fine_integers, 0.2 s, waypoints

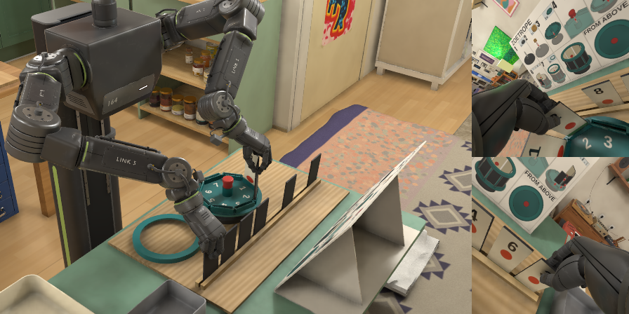R 600 -232 96, 0 0 -100, 100 0 0, 0, tips 13 31 105, 20 43 106, 6 43 105, -8 34 48, -18 34 44. L 539 32 156, 3 10 -99, -87 -49 -8, 0, tips 13 -33 104, 19 -44 105, 6 -45 105, -8 -35 47, -19 -35 42. Base. Camera 1185 -995 943, -48 70 -53, 81 59 4
60004,-23231,9550,-22200,-22221,-31,0,1319,3148,10452,1985,4321,10574,604,4311,10549,-818,3426,4780,-1800,3427,4360,53862,3226,15629,-26303,15209,396,0,1319,-3281,10394,1934,-4418,10500,589,-4500,10469,-814,-3532,4673,-1854,-3531,4249,0,0,0

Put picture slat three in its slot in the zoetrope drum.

60003,-23241,9537,-22203,-22219,-17,0,1458,4750,9839,1817,3507,10257,478,3597,10211,-830,3397,4829,-1770,3430,4360,53706,3653,15208,-26594,15343,-238,0,1602,-4675,9827,1759,-3608,10142,482,-3913,10189,-822,-3502,4692,-1829,-3534,4241,1,5,0
